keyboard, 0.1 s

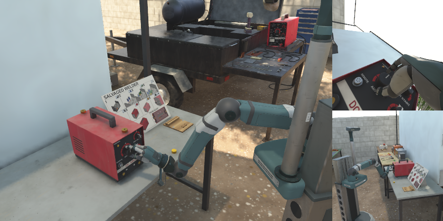R -172 667 914, -94 2 33, -14 -93 -34, 33, tips 15 14 124, 15 80 125, 6 43 74. Base. Camera 816, -1 46 89, 100 2 0

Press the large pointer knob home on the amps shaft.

> d2 s1 i1
